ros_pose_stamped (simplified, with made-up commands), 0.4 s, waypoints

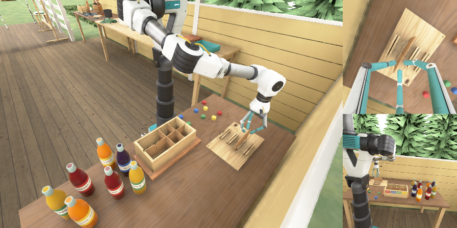R 598 139 108, 0 0 -100, -99 -13 0, 25, tips 0 -19 199, 16 10 199, -16 9 200. Base. Camera 839 -537 721, -62 44 -66, 57 82 2
pose: {position: {x: 0.5980, y: 0.1388, z: 0.1079}, orientation: {x: 0.751, y: -0.660, z: 0.000, w: 0.001}}
gripper: {position: 0.0248}
thumb: {thumb_x: 0.0000, thumb_y: -0.0187, thumb_z: 0.1994}
index: {index_x: 0.0164, index_y: 0.0097, index_z: 0.1993}
middle: {middle_x: -0.0163, middle_y: 0.0091, middle_z: 0.1997}
base: {forward: 0.0000, left: 0.0000, turn_left: 0.000}

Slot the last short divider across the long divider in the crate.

pose: {position: {x: 0.5995, y: 0.1384, z: 0.0900}, orientation: {x: 0.752, y: -0.660, z: 0.000, w: 0.001}}
gripper: {position: 0.0244}
thumb: {thumb_x: 0.0000, thumb_y: -0.0192, thumb_z: 0.1991}
index: {index_x: 0.0169, index_y: 0.0093, index_z: 0.1991}
middle: {middle_x: -0.0164, middle_y: 0.0094, middle_z: 0.1989}
base: {forward: 0.0000, left: 0.0004, turn_left: 0.000}
